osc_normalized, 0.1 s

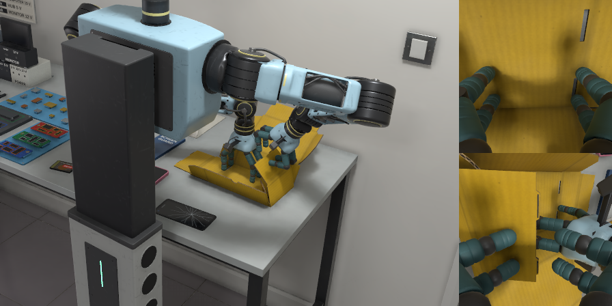R 372 -133 105, 0 57 -82, -1 82 57, 34, tips 19 -25 109, 19 25 110, -19 25 110, -19 -25 109. L 390 -44 16, 0 0 -100, 4 100 0, 88, tips 19 52 132, 19 -53 132, -19 -52 131, -19 53 132. Base. Camera -972 -871 986, 73 47 -50, 56 -83 5

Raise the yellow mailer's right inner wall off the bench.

[-0.009, -0.066, 0.089, -0.123, -0.001, 0.001, 0.38, 0.000, 0.000, 0.000, 0.000, 0.000, 0.000, 0.000, 0.000, 0.000, 0.000, 0.000, 0.000, 0.000, 0.000, 0.000, 0.000, 0.000, 0.000, -0.54, 0.000, 0.000, -0.006, 0.000, 0.000, 0.000, 0.000, 0.000, 0.000, 0.000, 0.000, 0.000, 0.000, 0.000, 0.000]
